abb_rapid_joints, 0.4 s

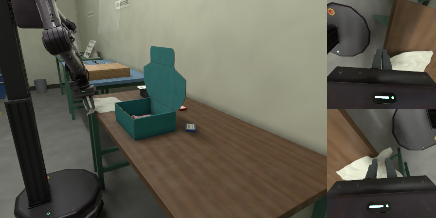R joints 4 43 -73 105 -7 -61 24, 237 -119 37, 20 0 -98, -85 50 -17, 20. L joints 46 41 -120 106 -20 -53 45, 237 144 35, 21 0 -98, 97 9 21, 3. Torso joints 944. Base. Camera 22 -1385 446, 45 83 -33, 88 -48 0
T_ROB_R: MoveAbsJ [3.7,43.4,-73.5,105.2,-7.4,-61.1,24.3], vmax, fine, tool0;
T_ROB_R: g_MoveTo 20.4;
T_ROB_L: MoveAbsJ [46.2,41.4,-120.3,105.7,-20.3,-53.3,44.6], vmax, fine, tool0;
T_ROB_L: g_MoveTo 2.8;
Set_torso [944.5];
Set_base [0.0,0.0,0.0];

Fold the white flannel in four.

T_ROB_R: MoveAbsJ [3.9,44.1,-74.4,105.9,-5.9,-61.0,24.0], vmax, fine, tool0;
T_ROB_R: g_MoveTo 34.6;
T_ROB_L: MoveAbsJ [46.2,41.4,-120.3,105.7,-20.4,-53.3,44.6], vmax, fine, tool0;
T_ROB_L: g_MoveTo 0.6;
Set_base [0.1,0.0,0.0];
